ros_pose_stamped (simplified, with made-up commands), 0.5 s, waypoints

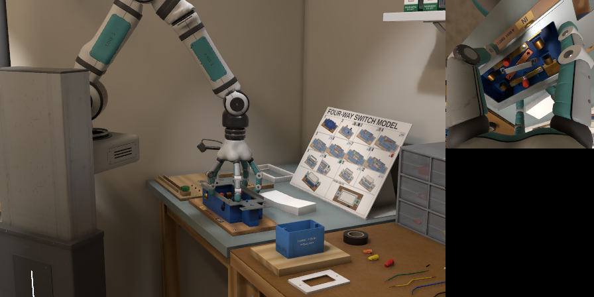R 292 -345 67, -2 2 -100, 82 -57 -3, 111, tips 0 -67 146, 93 -31 143, 36 51 147, -36 51 147, -92 -31 143. Base. Camera -1103 -1153 521, 84 51 -20, 52 -86 -1
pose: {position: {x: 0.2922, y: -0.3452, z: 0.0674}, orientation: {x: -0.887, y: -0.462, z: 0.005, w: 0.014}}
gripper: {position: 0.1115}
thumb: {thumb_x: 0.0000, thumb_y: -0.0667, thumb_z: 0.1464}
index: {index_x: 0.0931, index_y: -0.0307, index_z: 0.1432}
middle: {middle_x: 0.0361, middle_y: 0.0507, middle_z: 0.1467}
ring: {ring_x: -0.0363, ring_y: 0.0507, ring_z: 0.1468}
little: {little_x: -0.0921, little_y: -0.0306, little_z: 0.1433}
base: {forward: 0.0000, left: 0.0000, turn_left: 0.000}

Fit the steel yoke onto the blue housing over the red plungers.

pose: {position: {x: 0.2923, y: -0.3450, z: 0.0678}, orientation: {x: -0.887, y: -0.462, z: 0.006, w: 0.014}}
gripper: {position: 0.1162}
thumb: {thumb_x: 0.0000, thumb_y: -0.0695, thumb_z: 0.1463}
index: {index_x: 0.0925, index_y: -0.0308, index_z: 0.1431}
middle: {middle_x: 0.0382, middle_y: 0.0523, middle_z: 0.1467}
ring: {ring_x: -0.0375, ring_y: 0.0531, ring_z: 0.1468}
little: {little_x: -0.0911, little_y: -0.0306, little_z: 0.1433}
base: {forward: -0.0001, left: -0.0001, turn_left: 0.000}
